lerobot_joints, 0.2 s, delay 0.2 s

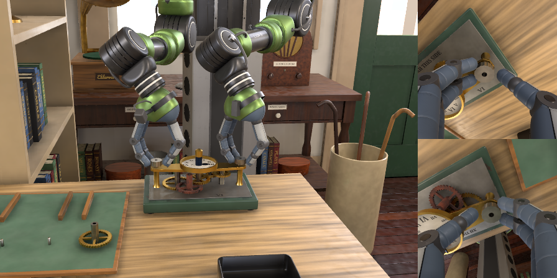R joints 34 -7 103 40 -94 94, 402 -353 97, 0 -1 -100, -56 -83 1, 24, tips 0 -20 145, 12 21 147, -12 22 147. L joints -55 25 62 -40 -87 -88, 445 -175 97, -1 0 -100, 82 57 -1, 24, tips 0 21 145, 12 -21 147, -12 -20 147. Torso joints 817. Base. Camera 1265 -559 441, -89 33 -32, 34 94 2
{"right_j1.pos": 33.7, "right_j2.pos": -7.0, "right_j3.pos": 102.5, "right_j4.pos": 39.7, "right_j5.pos": -93.7, "right_j6.pos": 93.8, "right_grip.pos": 19, "right_thumb_x.pos": 0.0, "right_thumb_y.pos": -20.0, "right_thumb_z.pos": 144.9, "right_index_x.pos": 11.5, "right_index_y.pos": 21.1, "right_index_z.pos": 147.0, "right_middle_x.pos": -11.5, "right_middle_y.pos": 21.9, "right_middle_z.pos": 147.2, "left_j1.pos": -54.8, "left_j2.pos": 24.7, "left_j3.pos": 62.1, "left_j4.pos": -39.7, "left_j5.pos": -87.3, "left_j6.pos": -88.3, "left_grip.pos": 19, "left_thumb_x.pos": 0.0, "left_thumb_y.pos": 20.7, "left_thumb_z.pos": 145.1, "left_index_x.pos": 11.5, "left_index_y.pos": -20.7, "left_index_z.pos": 147.1, "left_middle_x.pos": -11.5, "left_middle_y.pos": -20.4, "left_middle_z.pos": 147.0, "t1.pos": 817.0, "forward.pos": 0.0, "left.pos": 0.0, "turn_left.pos": 0.0}

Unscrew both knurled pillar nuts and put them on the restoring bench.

{"right_j1.pos": 27.0, "right_j2.pos": -15.4, "right_j3.pos": 110.0, "right_j4.pos": 16.7, "right_j5.pos": -57.9, "right_j6.pos": 153.4, "right_grip.pos": 12, "right_thumb_x.pos": 0.0, "right_thumb_y.pos": -16.9, "right_thumb_z.pos": 145.9, "right_index_x.pos": 11.5, "right_index_y.pos": 15.1, "right_index_z.pos": 147.0, "right_middle_x.pos": -11.5, "right_middle_y.pos": 15.7, "right_middle_z.pos": 146.9, "left_j1.pos": -50.8, "left_j2.pos": 14.5, "left_j3.pos": 77.0, "left_j4.pos": -19.4, "left_j5.pos": -55.8, "left_j6.pos": -148.9, "left_grip.pos": 12, "left_thumb_x.pos": 0.0, "left_thumb_y.pos": 17.0, "left_thumb_z.pos": 145.2, "left_index_x.pos": 11.5, "left_index_y.pos": -14.9, "left_index_z.pos": 146.5, "left_middle_x.pos": -11.5, "left_middle_y.pos": -15.0, "left_middle_z.pos": 146.5, "t1.pos": 817.0, "forward.pos": -0.1, "left.pos": 0.0, "turn_left.pos": 0.0}
